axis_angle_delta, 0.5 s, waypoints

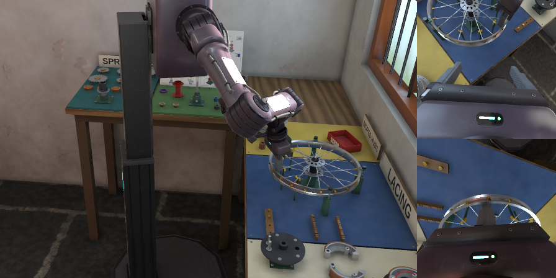R 349 -244 101, 17 2 -99, -9 100 0, 0. L 283 -48 176, 34 -56 -76, -86 -52 0, 110. Base. Camera -196 -1453 952, 21 84 -50, 98 -22 4

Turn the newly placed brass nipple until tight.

right position: -0.1 1.1 0.0; rotation: -0.04 -0.04 -1.00 5.1; gripper: 0.0
left position: 0.1 -0.1 0.0
base: 0.0 0.0 0.0
